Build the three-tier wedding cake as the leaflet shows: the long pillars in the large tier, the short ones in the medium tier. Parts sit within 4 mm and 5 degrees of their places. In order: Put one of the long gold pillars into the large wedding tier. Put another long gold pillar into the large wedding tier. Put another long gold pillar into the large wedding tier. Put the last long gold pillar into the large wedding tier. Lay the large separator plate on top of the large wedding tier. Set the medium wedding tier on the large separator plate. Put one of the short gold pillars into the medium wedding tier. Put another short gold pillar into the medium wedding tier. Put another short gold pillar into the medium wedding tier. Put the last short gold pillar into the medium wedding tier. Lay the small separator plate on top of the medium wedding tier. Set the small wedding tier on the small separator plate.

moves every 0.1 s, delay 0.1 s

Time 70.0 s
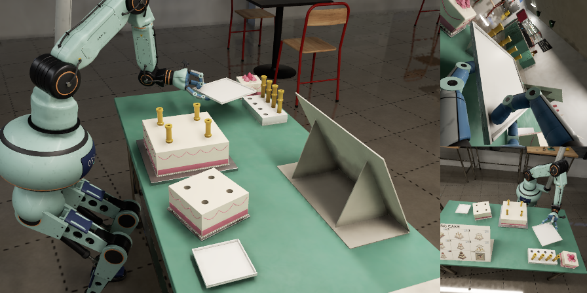C529 R485655664599511492498451413093t500429646i481489595m438533647e417568639

R509487479500490500500
R513480469500486500500
R515476465500483499500
R515475463500482500500
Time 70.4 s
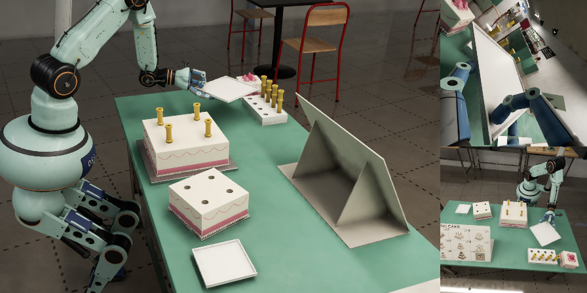C529 R490647653599510511515451414093t500429646i481489595m438533647e421558623

R515475463500481500500
R514475460500481500500
R510477458500481500500
R505479456500481499500
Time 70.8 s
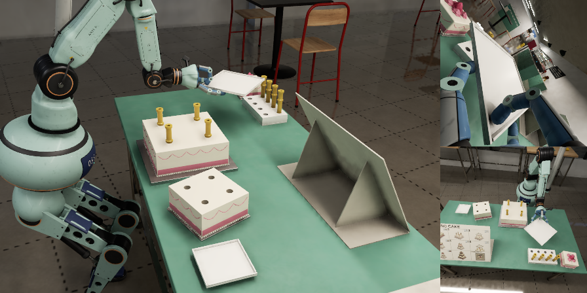C529 R495638639593511535535451421093t500429646i481489595m438534646e420547599

R500481452500481499500
R493486449500482500500
R486490448500483500500
R481492449500485499500
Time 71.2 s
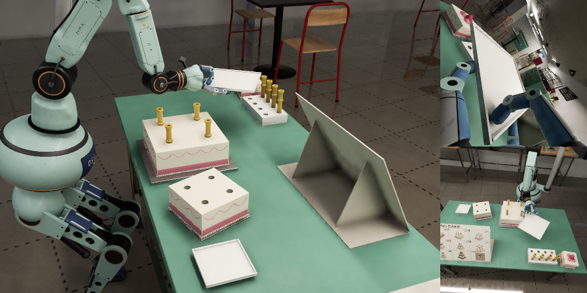C529 R493631619580511559556450433093t500429646i481489595m438533646e416542580

R479494451500487499500
R476495452500487499500
R473496453501488500500
R472497454501489500500
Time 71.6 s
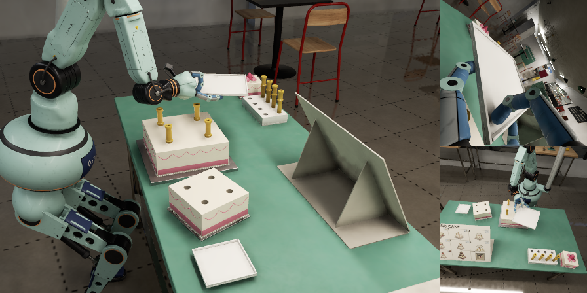C529 R482629599567511573568450446093t500429646i481489595m438534646e413541567

R472498456501490499500
R472500456501490499500
R471502455500490499500
R472506457500490499500
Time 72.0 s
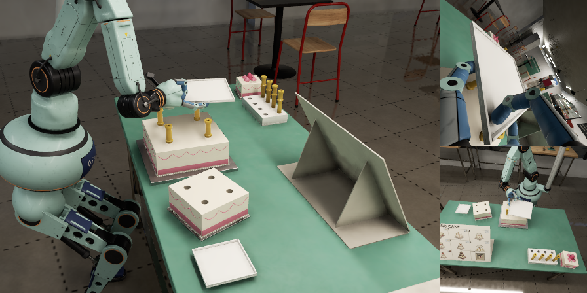C529 R469629580556511582575450456093t500429646i481489595m438534646e411544555

R474509462501490499500
R482509472501493499500
R489507482501495499500
R496504492
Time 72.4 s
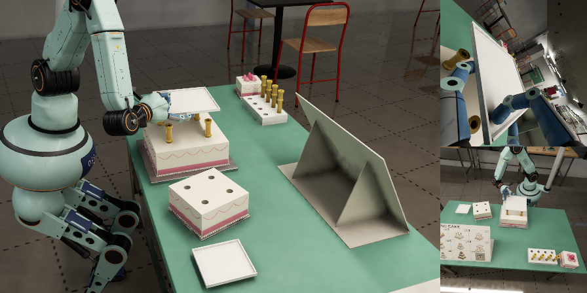C529 R458632565545511589579450466093t500429646i481489595m438534646e412549545

R500501498500499500500
R501500500
hold
hold
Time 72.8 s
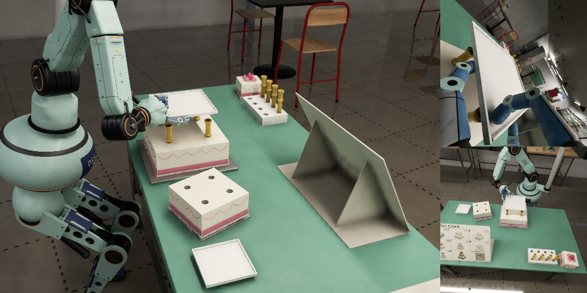C529 R458633564544511589580450467093t500429646i481489595m438534646e412549544

hold
hold
R501506500
R502513500500500499500
R502514500
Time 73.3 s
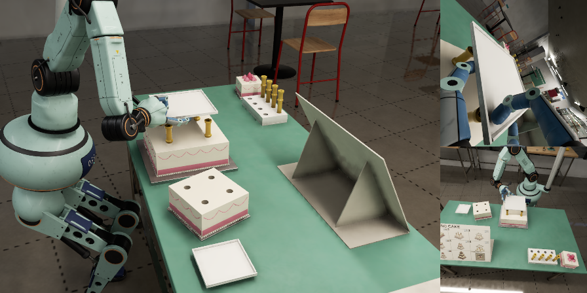C529 R458636564544511589580449467093t500429646i481489595m438534646e414551542

R501510500
R500508500
R500507500
R500507500
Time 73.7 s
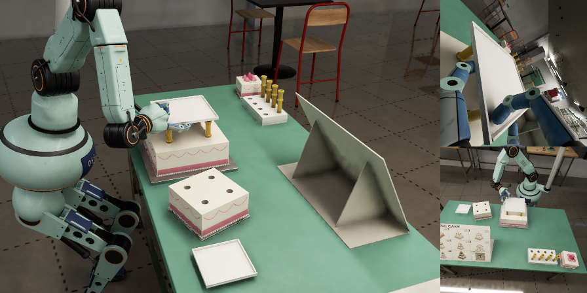C529 R459639564544511589579449467093t500429646i481489595m438534646e416554540

R500506500
R500504500
hold
Ri501501500
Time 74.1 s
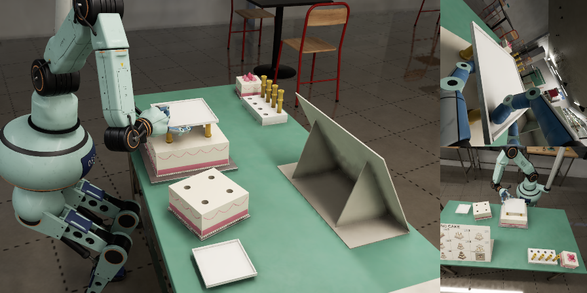C529 R459641564544511589579449467093t500429646i482489595m438534647e416555540

Ri502501500
R501500500500500500500
R501500501497500501500i502501500
R501501502494500503500i499500500
R501501503492500504500
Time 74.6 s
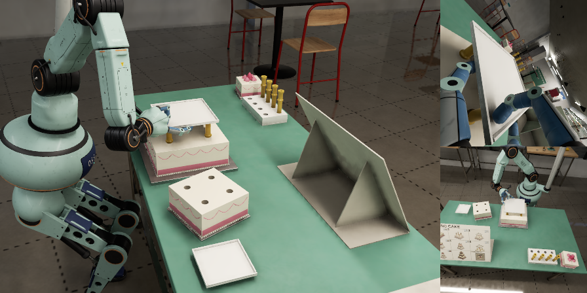C529 R459642565544516588581450469090t500430646i484491595m439534647e416553541

R501501503491500504500
R501501503491500504500
R501500502491500504500
R499500497493500504500
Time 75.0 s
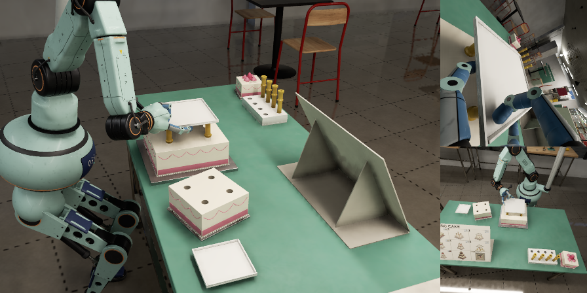C529 R459642566543530585584451475091t500430646i482490595m439535647e412548547

R496500492495500503500
R493501485
R491500480
R491500481
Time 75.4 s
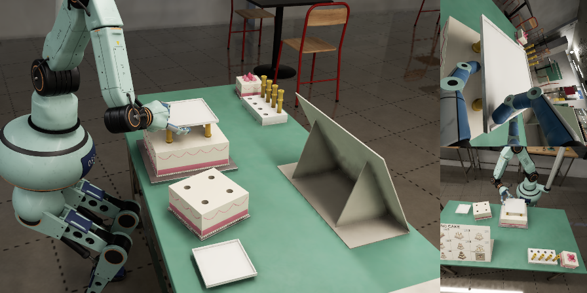C529 R457643561542535584585452477091t500430646i482490595m439535647e410547546

R493500486
R497500493
R499500498
hold
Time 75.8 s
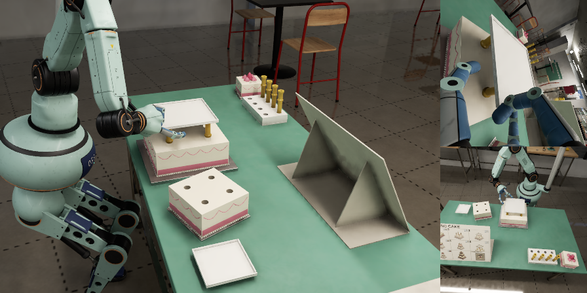C529 R455643556542535584585452477091t500430646i482490595m439535647e409547544

hold
R496492491
R492484483499500500500
R492484481497505501500
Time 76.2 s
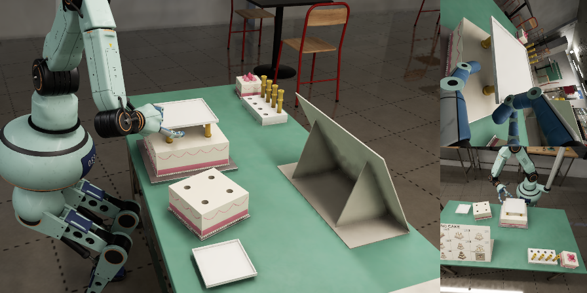C529 R453640552542535584585452478091t500430646i482490595m439535647e407546544

R495488482495510502500
R497493480493516503500
R499497478492520505500
R501501478491521506500
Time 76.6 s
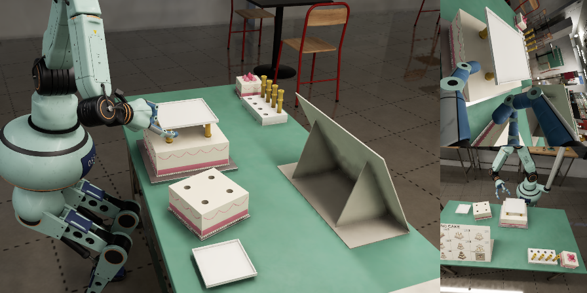C529 R452636543557545569581453464091t500430646i482490595m439535647e399539549

R503503478491522505500
R505505477491523505500
R507507478491523505500
R510508479491522505500
